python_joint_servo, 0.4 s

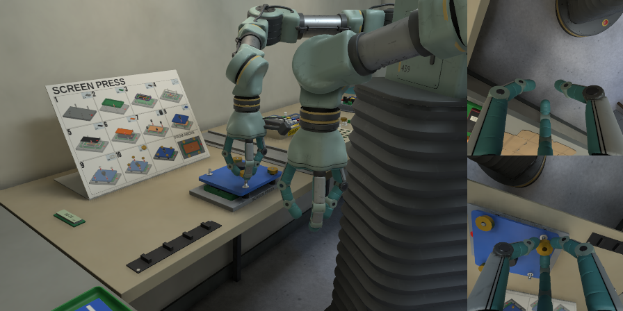R joints 93 10 -109 87 -111 86 -157, 505 -3 883, 0 0 -100, 88 47 0, 22, tips 0 -19 147, 15 9 146, -17 10 146. L joints 109 51 -124 112 -109 81 -130, 452 291 921, 0 0 -100, -96 -29 0, 36, tips 0 26 146, 23 -13 147, -23 -13 147. Torso joints 373. Base. Camera 675 832 1229, -16 -93 -34, -99 16 0
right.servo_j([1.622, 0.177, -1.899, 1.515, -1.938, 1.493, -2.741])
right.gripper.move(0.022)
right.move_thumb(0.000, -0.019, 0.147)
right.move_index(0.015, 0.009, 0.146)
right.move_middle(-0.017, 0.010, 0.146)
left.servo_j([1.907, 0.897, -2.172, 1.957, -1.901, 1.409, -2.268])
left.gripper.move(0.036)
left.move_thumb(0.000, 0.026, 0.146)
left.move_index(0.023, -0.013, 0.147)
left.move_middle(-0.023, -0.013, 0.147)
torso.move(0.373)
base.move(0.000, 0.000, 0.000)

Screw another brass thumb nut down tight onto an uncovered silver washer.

right.servo_j([1.622, 0.184, -1.900, 1.525, -1.941, 1.490, -2.737])
right.gripper.move(0.007)
right.move_thumb(0.000, -0.008, 0.142)
right.move_index(0.003, 0.001, 0.140)
right.move_middle(-0.006, 0.002, 0.140)
left.gripper.move(0.037)
left.move_thumb(0.000, 0.027, 0.146)
left.move_index(0.023, -0.014, 0.147)
left.move_middle(-0.023, -0.013, 0.146)
